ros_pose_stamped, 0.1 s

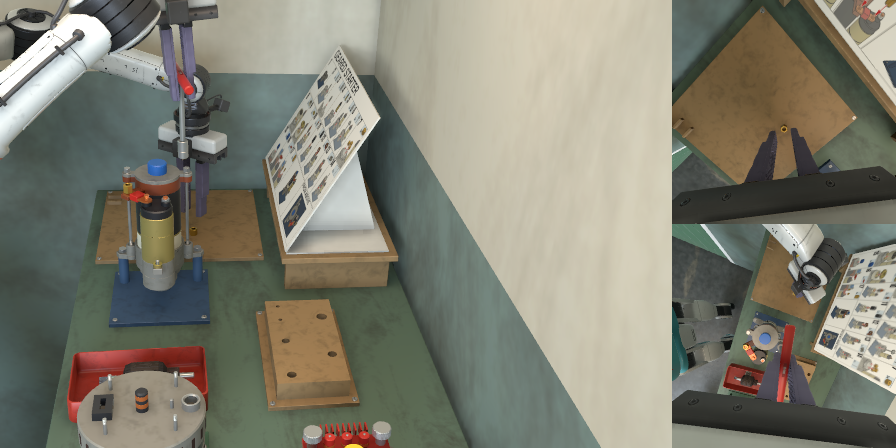R 491 -18 375, 8 -2 -100, 97 -24 9, 14. L 588 153 62, 0 0 -100, 50 -87 0, 26. Base. Camera -68 -1226 846, 52 71 -47, 82 -56 7
right_pose: {position: {x: 0.4908, y: -0.0180, z: 0.3748}, orientation: {x: 0.786, y: 0.617, z: 0.027, w: 0.033}}
right_gripper: {position: 0.0139}
left_pose: {position: {x: 0.5881, y: 0.1526, z: 0.0621}, orientation: {x: -0.966, y: -0.259, z: 0.001, w: 0.002}}
left_gripper: {position: 0.0261}
base: {forward: 0.0000, left: 0.0000, turn_left: 0.000}

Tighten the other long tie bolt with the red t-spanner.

right_pose: {position: {x: 0.4783, y: -0.0097, z: 0.3805}, orientation: {x: 0.667, y: 0.744, z: 0.028, w: 0.030}}
right_gripper: {position: 0.0004}
left_pose: {position: {x: 0.5882, y: 0.1526, z: 0.0619}, orientation: {x: -0.966, y: -0.259, z: 0.001, w: 0.002}}
base: {forward: -0.0002, left: 0.0000, turn_left: 0.000}
